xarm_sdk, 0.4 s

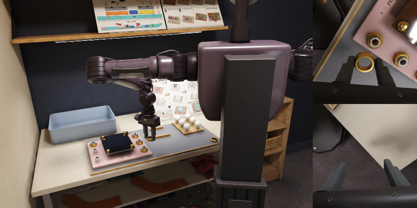R 426 -139 921, 0 0 -100, 99 -14 0, 69. L 231 380 876, 0 -1 -100, 51 86 0, 38. Base. Camera -868 169 1459, 93 14 -34, 14 -99 -4
right.set_servo_cartesian([425.9, -139.0, 921.2, -179.8, -0.1, 81.8])
right.set_gripper_position(535)
left.set_servo_cartesian([231.0, 379.7, 876.2, -179.8, 0.3, 149.1])
left.set_gripper_position(293)
base.move(0.0, 0.0, 0.0)

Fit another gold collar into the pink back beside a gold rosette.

right.set_servo_cartesian([426.2, -138.9, 921.5, -179.9, -0.1, 81.8])
left.set_servo_cartesian([177.5, 483.3, 873.0, -179.9, 0.1, 164.7])
left.set_gripper_position(217)
